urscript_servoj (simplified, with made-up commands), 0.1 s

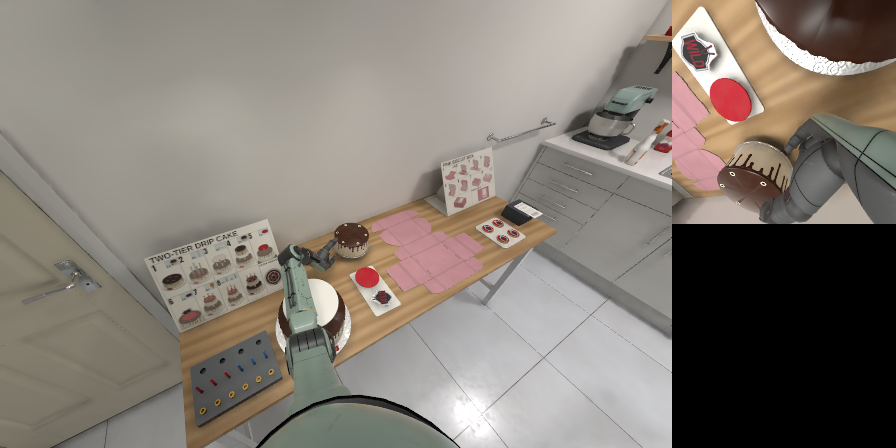R joints -29 33 55 -42 -63 -116, 789 181 885, 91 -41 -10, -9 4 -100, 58, tips 20 3 149, 19 108 150, 8 52 90, -13 48 79. Torso joints 680. Base. Head 13 42. Camera 112 18 1667, 72 17 -67, 22 -97 0
servoj([-0.5068, 0.5803, 0.9686, -0.7245, -1.0992, -2.0210])
rq_move(127)
set_thumb([0.020, 0.003, 0.149])
set_index([0.019, 0.108, 0.150])
set_middle([0.008, 0.052, 0.090])
set_ring([-0.013, 0.048, 0.079])
set_torso([0.680])
set_base([0.000, 0.000, 0.0000])
set_head([0.2243, 0.7338])

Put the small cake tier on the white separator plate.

servoj([-0.4825, 0.6088, 0.8596, -0.7358, -1.0169, -1.9962])
rq_move(126)
set_index([0.020, 0.109, 0.150])
set_base([0.000, 0.000, -0.0001])
set_head([0.2233, 0.7342])
